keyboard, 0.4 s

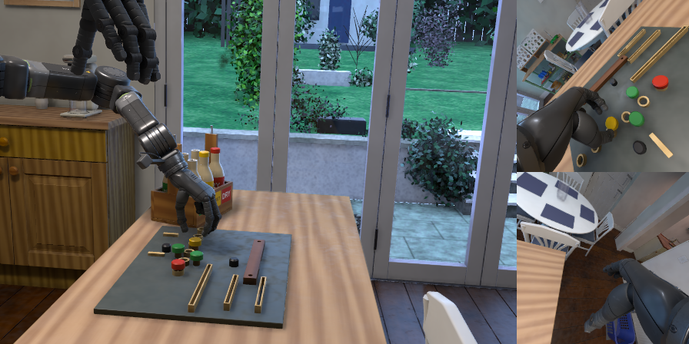R -170 34 661, 0 100 0, 85 0 -53, 96, tips 15 -12 123, 21 106 124, 4 106 125, -13 107 122, -28 104 102. L -131 427 1236, 0 100 0, -96 0 29, 38, tips 15 -20 124, 24 -73 125, 6 -73 125, -10 -41 66, -22 -39 60. Base. Camera 494, 1 23 97, 100 -4 0

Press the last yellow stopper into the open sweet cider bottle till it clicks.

L> a1 f10 x1 thumb 0 -2 0 index 0 2 0 middle 0 1 0
